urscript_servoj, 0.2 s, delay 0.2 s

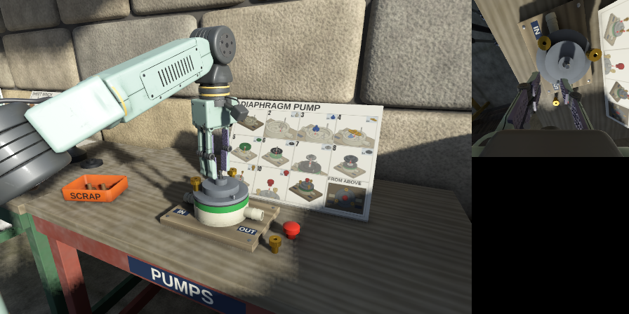R joints 111 107 -67 98 -69 109 100, 469 -396 161, 0 0 -100, 96 -27 0, 36. Torso joints 560. Base. Camera 7 -710 372, 82 47 -33, 49 -87 -1
servoj([1.9292, 1.8685, -1.1748, 1.7047, -1.2004, 1.9017, 1.7392])
rq_move(178)
set_torso([0.560])
set_base([0.000, 0.000, 0.0000])

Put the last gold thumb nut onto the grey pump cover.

servoj([1.8955, 1.7917, -1.2519, 1.5215, -1.3568, 1.8936, 0.6447])
set_base([0.000, 0.000, -0.0001])
